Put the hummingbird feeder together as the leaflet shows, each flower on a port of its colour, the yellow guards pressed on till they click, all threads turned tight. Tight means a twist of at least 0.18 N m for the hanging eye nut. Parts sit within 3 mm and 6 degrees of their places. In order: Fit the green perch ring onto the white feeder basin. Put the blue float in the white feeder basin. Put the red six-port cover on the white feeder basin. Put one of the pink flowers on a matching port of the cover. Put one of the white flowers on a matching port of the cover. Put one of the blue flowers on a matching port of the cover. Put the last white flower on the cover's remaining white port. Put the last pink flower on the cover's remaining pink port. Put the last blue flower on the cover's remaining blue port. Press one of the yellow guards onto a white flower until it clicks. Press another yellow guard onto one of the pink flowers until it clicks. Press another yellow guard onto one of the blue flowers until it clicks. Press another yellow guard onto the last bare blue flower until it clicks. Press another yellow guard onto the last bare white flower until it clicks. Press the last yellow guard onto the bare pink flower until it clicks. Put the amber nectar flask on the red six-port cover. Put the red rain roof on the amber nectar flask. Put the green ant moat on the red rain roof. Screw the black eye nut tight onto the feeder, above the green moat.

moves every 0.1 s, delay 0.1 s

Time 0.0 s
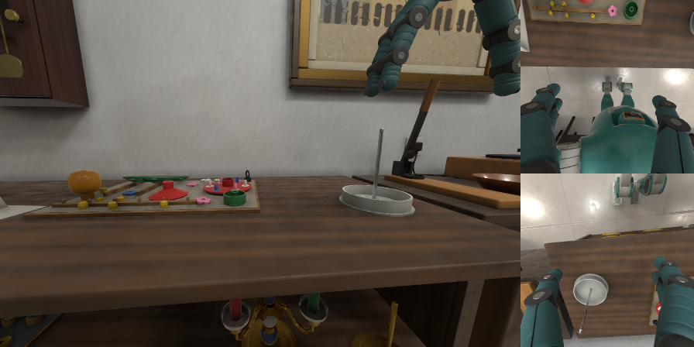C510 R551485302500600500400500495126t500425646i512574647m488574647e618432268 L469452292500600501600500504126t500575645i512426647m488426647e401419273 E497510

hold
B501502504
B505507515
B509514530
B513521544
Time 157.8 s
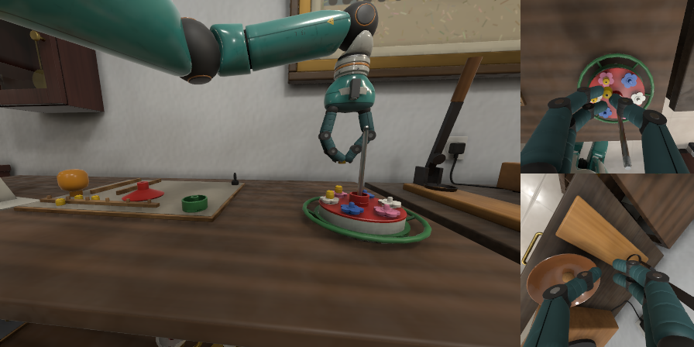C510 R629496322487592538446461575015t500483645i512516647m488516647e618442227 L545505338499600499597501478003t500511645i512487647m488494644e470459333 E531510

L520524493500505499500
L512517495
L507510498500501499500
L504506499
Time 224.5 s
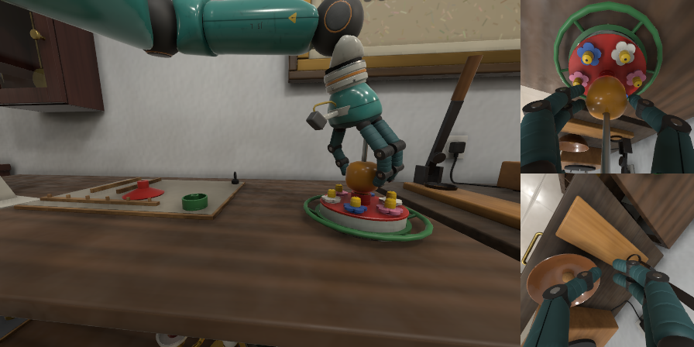C510 R630495324487592538446461575015t500483645i512516647m488516647e620443229 L548511329533594511470499595064t500541645i512460646m488460646e455448335 E531510

hold
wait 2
L498492499
L497483499
L496477499
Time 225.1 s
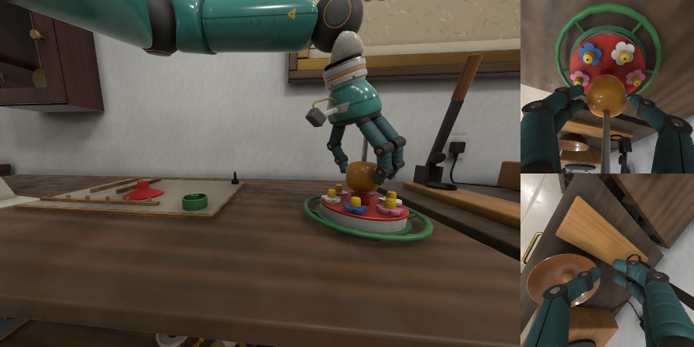C510 R630496324487592538446461575015t500483645i512516647m488516647e620443229 L548509329533594511470499595065t500542645i512460646m488459646e455448335 E531510

L496478499e496486496
L498486499e498490497
hold
L500500500
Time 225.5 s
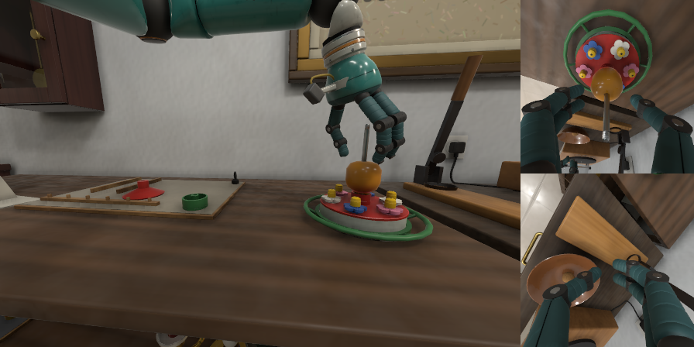C509 R630495324487592538446461575015t500483645i512516647m488516647e620443229 L546501328533594511470499595065t500542645i512460646m488459646e453443334 E531510

hold
L498500500t500496500i500504500m500504500
L491499500t500488500i500512500m500512500
L481498501500501501500t500488500m500512500
L468497502t500488500i500511500m500512500
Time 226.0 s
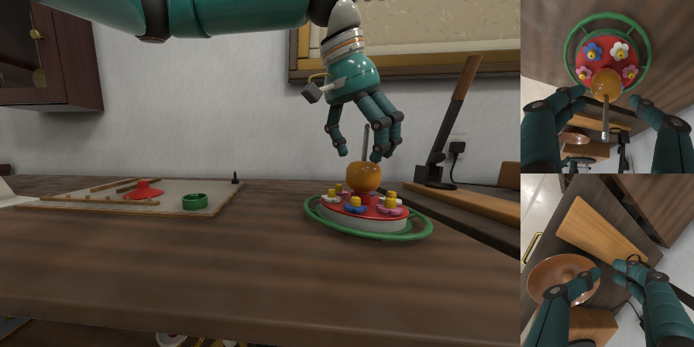C509 R630495324487592538446461575015t500483645i512516647m488516647e620442229 L545501328533594511470499595058t500538646i512463646m488463646e451443334 E531510

L458497503499500501500t500493498i500506499m500505499
L450498506t500497500i500502500m500502500
L444500508499500501500t500493498i500505499m500505499
L442502511499500502500t500484495i500512497m500512497e443500482
